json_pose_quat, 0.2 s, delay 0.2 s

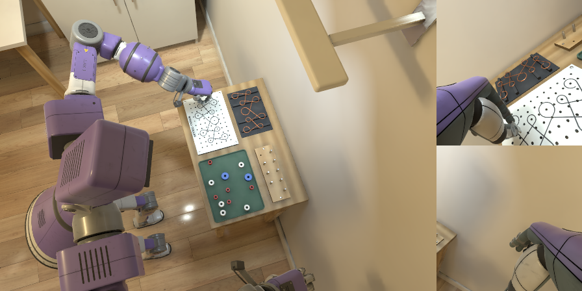R 473 -339 402, 0 0 -100, 100 0 0, 96, tips 15 -12 123, 21 106 124, 4 106 125, -13 107 122. L 443 345 85, 1 0 -100, -100 -1 -1, 0, tips 15 -39 125, 16 -56 125, 7 -45 63, -11 -43 56. Base. Camera 333 -258 1298, 9 32 -94, 96 -27 0
{"right": {"position": [0.473, -0.339, 0.402], "rotation": [0.000, -0.707, -0.708, -0.001], "gripper": 0.096, "thumb": [0.015, -0.012, 0.123], "index": [0.021, 0.106, 0.124], "middle": [0.004, 0.106, 0.125], "ring": [-0.013, 0.107, 0.122]}, "left": {"position": [0.443, 0.345, 0.085], "rotation": [0.002, -0.710, 0.704, -0.002], "gripper": 0.000, "thumb": [0.015, -0.039, 0.125], "index": [0.016, -0.056, 0.125], "middle": [0.007, -0.045, 0.063], "ring": [-0.011, -0.043, 0.056]}, "base": [0.000, 0.000, 0.000]}

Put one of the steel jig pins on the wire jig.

{"right": {"rotation": [0.000, -0.707, -0.707, 0.000]}, "left": {"position": [0.432, 0.363, 0.053], "rotation": [0.001, -0.710, 0.704, 0.000], "thumb": [0.016, -0.052, 0.120], "index": [0.018, -0.045, 0.121]}}
